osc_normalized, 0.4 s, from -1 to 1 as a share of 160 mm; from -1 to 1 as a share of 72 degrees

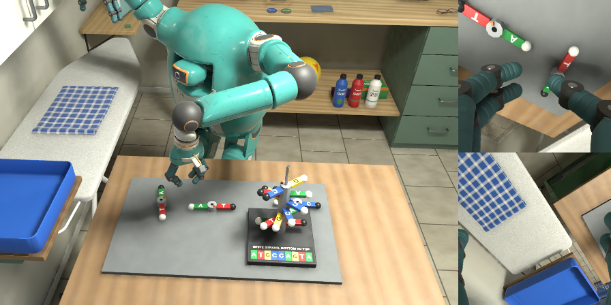R 313 -201 459, 0 0 -100, 0 100 0, 126, tips 0 -75 146, 12 74 147, -12 74 147. L 508 264 161, -8 -14 -99, 90 -43 -1, 24, tips 0 21 146, 12 -20 147, -12 -20 147. Base. Camera 1139 821 949, -64 -43 -64, -56 83 0

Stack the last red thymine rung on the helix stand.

[0.000, 0.000, 0.000, 0.000, 0.000, 0.000, -1.00, 0.000, 0.000, 0.000, 0.000, 0.000, 0.000, 0.000, 0.000, 0.000, 0.167, -0.338, -0.403, -0.002, -0.004, -0.253, 0.61, 0.000, 0.000, 0.000, 0.000, 0.000, 0.000, 0.000, 0.000, 0.000, 0.000, 0.000, 0.000]
